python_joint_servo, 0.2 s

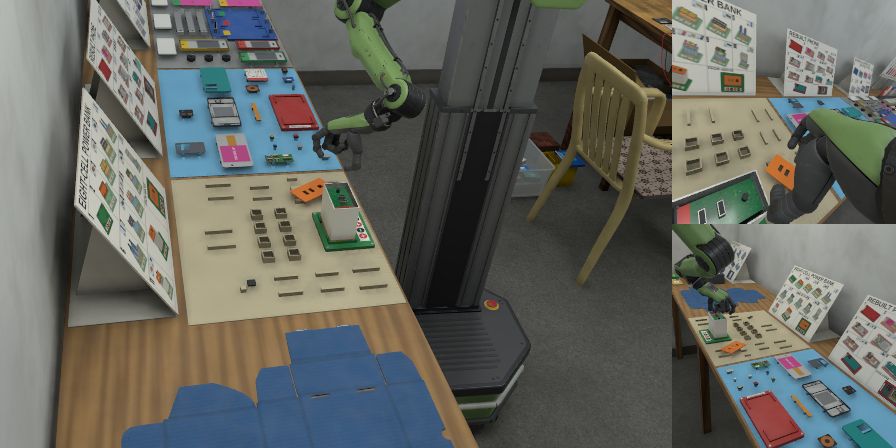R joints -34 37 114 -106 151, 168 -447 133, 11 -20 -97, -68 -73 7, 35, tips 15 12 111, 15 81 112, 6 44 74, -10 40 66. Torso joints 905. Base. Camera 1443 -738 922, -79 19 -59, 17 98 10
arm.servo_j([-0.591, 0.649, 1.991, -1.850, 2.629])
arm.gripper.move(0.035)
arm.move_thumb(0.015, 0.012, 0.111)
arm.move_index(0.015, 0.081, 0.112)
arm.move_middle(0.006, 0.044, 0.074)
arm.move_ring(-0.010, 0.040, 0.066)
torso.move(0.905)
base.move(0.000, 0.000, 0.000)

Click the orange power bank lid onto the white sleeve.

arm.servo_j([-0.594, 0.650, 1.992, -1.848, 2.631])
arm.move_thumb(0.015, 0.012, 0.110)
arm.move_middle(0.006, 0.044, 0.075)
arm.move_ring(-0.010, 0.040, 0.067)
base.move(0.000, 0.000, -0.096)
